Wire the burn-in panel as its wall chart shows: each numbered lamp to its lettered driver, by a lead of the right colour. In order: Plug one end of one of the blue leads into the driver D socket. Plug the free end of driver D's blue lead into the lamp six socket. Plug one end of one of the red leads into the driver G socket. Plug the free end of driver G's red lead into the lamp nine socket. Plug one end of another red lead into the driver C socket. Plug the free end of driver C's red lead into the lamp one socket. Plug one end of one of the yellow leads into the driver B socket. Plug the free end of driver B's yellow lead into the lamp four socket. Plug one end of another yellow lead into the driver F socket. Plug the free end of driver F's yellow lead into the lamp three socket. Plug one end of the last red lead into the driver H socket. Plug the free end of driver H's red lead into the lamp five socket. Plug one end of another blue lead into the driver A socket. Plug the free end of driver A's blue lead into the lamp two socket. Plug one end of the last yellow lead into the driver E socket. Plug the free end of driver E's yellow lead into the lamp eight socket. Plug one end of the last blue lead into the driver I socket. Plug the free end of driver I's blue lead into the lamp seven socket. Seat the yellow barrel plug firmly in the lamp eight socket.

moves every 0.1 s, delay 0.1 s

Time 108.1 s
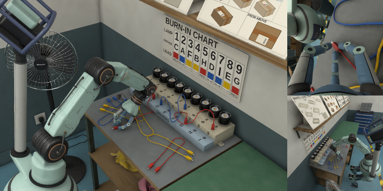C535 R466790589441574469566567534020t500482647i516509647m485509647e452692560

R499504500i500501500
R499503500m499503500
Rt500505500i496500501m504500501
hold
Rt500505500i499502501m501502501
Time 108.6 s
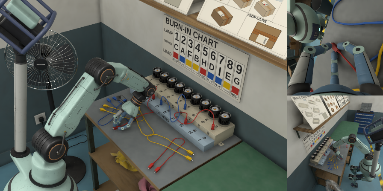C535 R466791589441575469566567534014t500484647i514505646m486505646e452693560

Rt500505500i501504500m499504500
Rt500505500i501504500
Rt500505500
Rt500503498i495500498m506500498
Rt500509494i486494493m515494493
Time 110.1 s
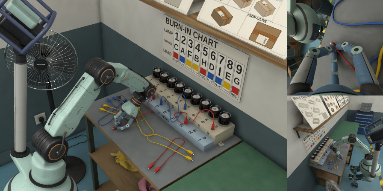C535 R466790589440574469566567534004t500495643i512504645m488504645e452692560

R504478509502501493500t500511494i476491485m524491485
R506472514504502489500
R508469521505502486500
R510468529506503484500t500510494i476491484m525491484
R513469535506503483500
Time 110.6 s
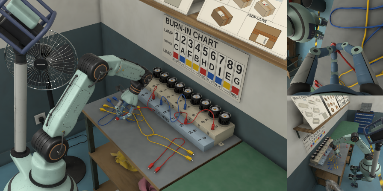C535 R470776599456587477579549536004t500495644i512504645m488504645e444683556

R515471538506503483500
R516476540506503483500t500509495i475492484m525492484
R516480541506502483500
R516483543507502483500
R517485544507503483500
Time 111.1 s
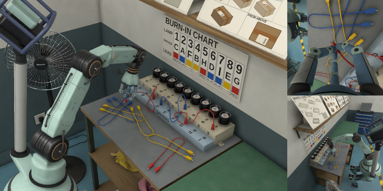C535 R479763621486598489592517535004t500495644i512504645m488504645e439682559

R517488544506503482500
R518491545506503482500t500508495i474492483m526492483
R518493546507502483500
R518495547507502482500
R518499547507503482500i474493483m526493483
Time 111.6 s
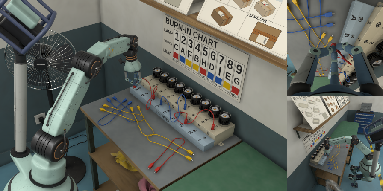C535 R490758646517599501594483530004t500495644i512504645m488504645e437689570

R518502546506503482500
R518505545506502482500t500507496i475493484m526493484
R517509543507502482500
R514513537507502482500
R511515529506502482500i474493483m526493483
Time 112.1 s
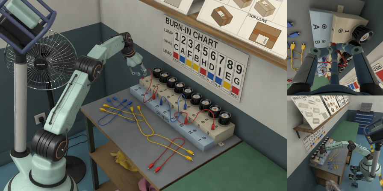C535 R499760670548587510585451521004t500495644i512505645m488505645e436703583

R508516520505502485500
R505515513504501489500t500506497
R502510507502500493500
R501503502501500497500
Rt500506497m527494483
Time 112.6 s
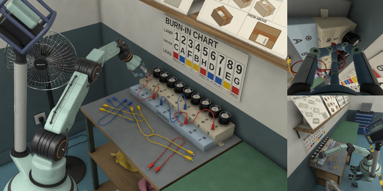C535 R502765676562577513576437516004t500495644i512505645m488505645e433707587

hold
Rt500505497
hold
R500502499501500500500
R499505497504500499500
R499507496504500499500t500504498
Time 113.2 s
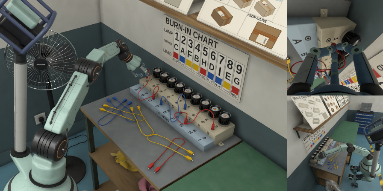C535 R502766676562577515575436515004t500495644i512505645m488505645e433705585

R499506498i473494482
R500505500m527494482
R500505500
R500504499
R500503500m528494482
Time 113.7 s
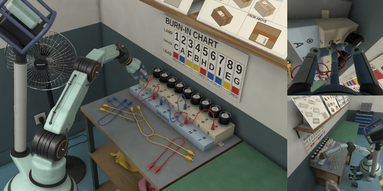C535 R502769675563576517575435513004t500495644i512505645m488505645e434704585

Rt500503499
hold
R500502500
Rt500502499
Ri472493482
R500504501
R500507501
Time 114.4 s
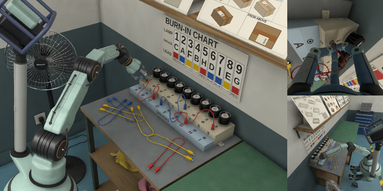C535 R502769675563576517575435513004t500495644i512505645m488505645e434704585

R500509502500504500500
R501511503500510500500i472493481
R501512504500514501500i472493481
R501513504499516501500
R501513503499513501500i472493481
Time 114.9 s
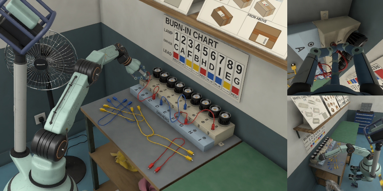C535 R502771676565576508576435501004t500496643i512506645m488507645e433714591

Rt500511493i478488486m522487486
R501507501500502500500m522486485
R501502501
R501500501t500509494i478489486m523487485
Rm523488485
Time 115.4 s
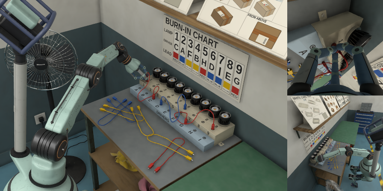C535 R502771676565576502576435494004t500497643i512505645m488506645e433718593

R501501501t500510493
Ri478491486m523489485
hold
Rt500505497i488495494m512494494
Rt500500501i500499500m501500500
Rt500498500i502501500m498501500
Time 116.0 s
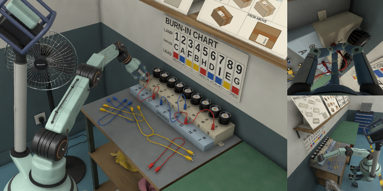C535 R502771676565576502576435494005t500496643i512504645m487506646e433718593

Rt500496500i503502500m497502500
hold
hold
Ri499500500
hold
R499498500t500494501i499501500m501500500
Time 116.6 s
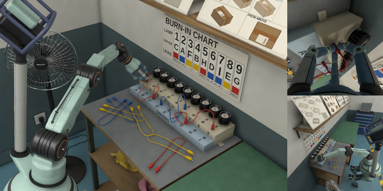C535 R502771676565576502576435494012t500492643i514506645m484508646e433718593

R498494499t500492502i501502500
R496490498501501502500t500493503i501502501m501501501
R496487497503504505500t500496502
R495485494506507509500t500498501i501501501
R494485490508509512500t500498501
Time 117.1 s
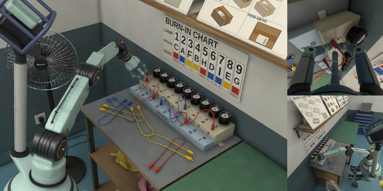C535 R500766675560580502580441487018t500484646i515508646m485509647e433715592

R493486484508510513500
R493487480509510514500t500499500
R493491476509510514500
R493494472509510514500
R493497471509510514500
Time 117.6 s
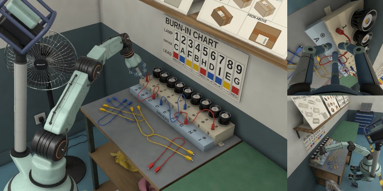C535 R496761664539592508587466464019t500482646i515508646m485509647e436699580

R494499470509510515500
R494502470509510515500
R495504471509510514500
R495505471509510514500
R496507470509510514500
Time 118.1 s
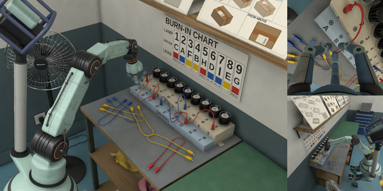C535 R492762648516597519583497444019t500482646i515508646m485509647e437684563

R496508471508510514500
R496510471508511514500
R496511472509510514500
R497512473509510514500
R497514473509510514500
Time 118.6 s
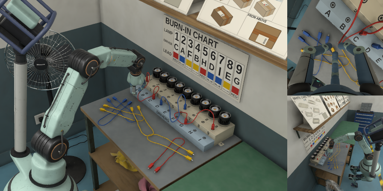C535 R489768633497594534568527432019t500482646i515508646m485509647e438677551

R496516475509510514500
R497516478509510513500
R498515480509510513500
R498515483509510514500
R498515487509510514500
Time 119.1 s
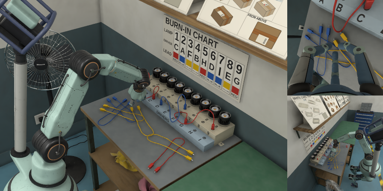C535 R487776622482584552544554428019t500482646i515508646m485509647e441676545

R498514490508509512500
R499512493507507510500
R499508495504504507500
R500504498502502503500
hold
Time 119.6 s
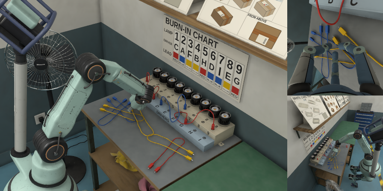C535 R487781619476574563526567431019t500482646i515508646m485509647e445678544

hold
hold
R497502507496502499500
R495506514493504498500
R494510516490505497500
R495513513489506497500
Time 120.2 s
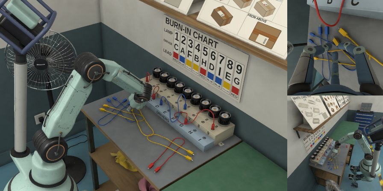C535 R485783622480579558525561425019t500482646i515508646m485509647e443678547

R497512510492505497500
R499511505495503498500
R499510502
R500507501
R500504500
